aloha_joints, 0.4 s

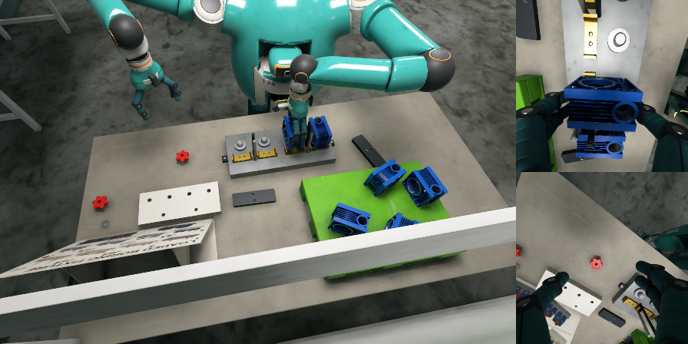R joints 69 113 -48 129 112 -85 -102, 308 -379 223, 0 0 -100, -77 64 0, 95, tips 0 -57 145, 12 56 147, -12 56 147. L joints 99 45 -77 127 -88 84 -65, 309 42 129, 0 0 -100, -98 -21 0, 80, tips 0 50 145, 12 -47 147, -12 -47 147. Torso joints 471. Base. Camera 882 -48 822, -50 -3 -87, -4 100 -1
[1.732, 0.777, -1.349, 2.211, -1.530, 1.469, -1.136, 0.63, 0.000, 0.050, 0.145, 0.012, -0.047, 0.147, -0.012, -0.047, 0.147, 1.201, 1.976, -0.841, 2.253, 1.952, -1.487, -1.778, 0.76, 0.000, -0.057, 0.145, 0.012, 0.056, 0.147, -0.012, 0.056, 0.147, 0.471, 0.000, 0.000, 0.000]

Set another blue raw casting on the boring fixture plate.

[1.713, 0.787, -1.361, 2.224, -1.553, 1.461, -1.137, 0.51, 0.000, 0.011, 0.138, 0.012, -0.014, 0.141, -0.012, -0.015, 0.142, 1.201, 1.977, -0.842, 2.253, 1.952, -1.486, -1.779, 0.76, 0.000, -0.057, 0.145, 0.012, 0.057, 0.147, -0.012, 0.057, 0.147, 0.471, 0.000, 0.000, 0.000]
